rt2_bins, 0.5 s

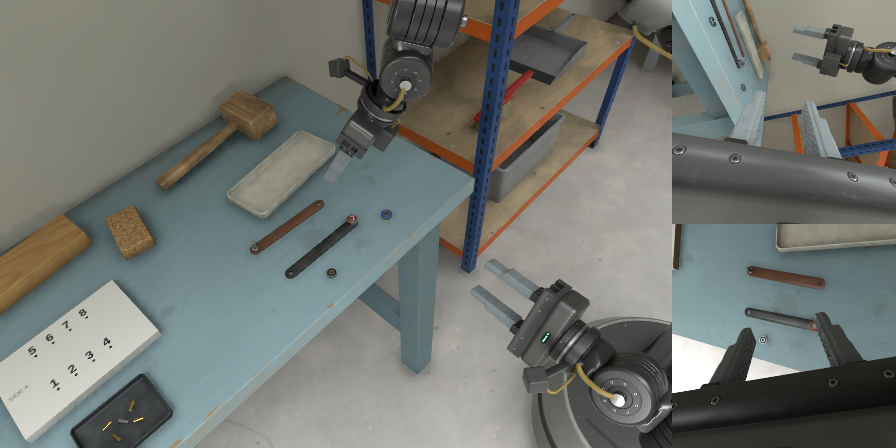R 498 -546 178, 39 -35 -85, -84 -52 -17, 65. L 459 -252 128, 9 -100 3, -44 -1 90, 40. Camera 813 -11 751, -31 -57 -76, -81 58 -11

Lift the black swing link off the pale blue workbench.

0 128 115 102 132 164 82 104 128 128 128 128 128 128 163
